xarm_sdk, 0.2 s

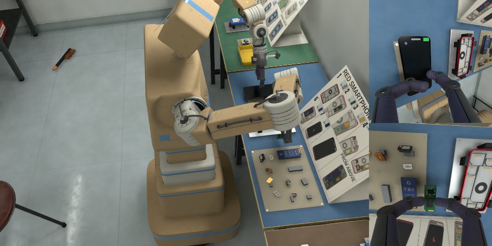R 395 -179 60, 0 -1 -100, 1 100 -1, 16, tips 0 -17 130, 0 15 130. L 371 104 71, 0 -47 -88, 0 -88 47, 0, tips 0 0 146, 0 -11 109. Base. Camera 24 -1007 1201, -1 64 -77, 99 -9 -9
right.set_servo_cartesian([395.2, -178.6, 59.6, -179.7, -0.1, 179.6])
right.set_gripper_position(108)
right.move_thumb(0.0, -17.4, 130.1)
right.move_index(0.0, 15.2, 130.3)
left.set_servo_cartesian([370.9, 103.9, 70.8, 151.9, -0.2, 0.2])
left.set_gripper_position(0)
left.move_thumb(0.0, -0.1, 146.0)
left.move_index(0.0, -11.3, 108.6)
base.move(0.0, 0.0, 0.0)

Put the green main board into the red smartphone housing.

right.set_servo_cartesian([384.4, -117.7, 58.3, -180.1, -0.1, 179.6])
right.set_gripper_position(9)
right.move_thumb(0.0, -12.2, 127.5)
right.move_index(0.0, 7.6, 126.6)
left.set_servo_cartesian([370.8, 104.1, 70.9, 151.9, -0.2, 0.2])
left.move_thumb(0.0, 0.3, 146.1)
left.move_index(0.0, -11.5, 108.5)
base.move(0.2, -0.1, 0.0)
